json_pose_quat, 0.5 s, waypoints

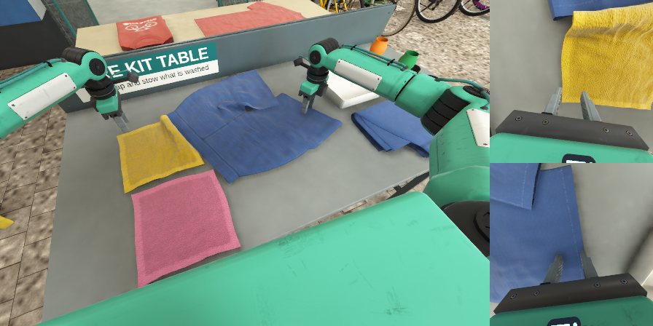R 652 -458 23, -1 -1 -100, 48 -88 0, 35. L 731 200 61, -1 -1 -100, -100 -4 1, 38. Base. Camera 125 -24 548, 55 -18 -82, -32 -95 0
{"right": {"position": [0.652, -0.458, 0.023], "rotation": [0.003, 0.969, 0.245, -0.004], "gripper": 0.035}, "left": {"position": [0.731, 0.200, 0.061], "rotation": [0.006, 0.723, -0.691, 0.000], "gripper": 0.038}, "base": [0.000, 0.000, 0.000]}

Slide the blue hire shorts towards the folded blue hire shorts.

{"right": {"position": [0.652, -0.458, 0.013], "rotation": [0.003, 0.970, 0.245, -0.004]}}
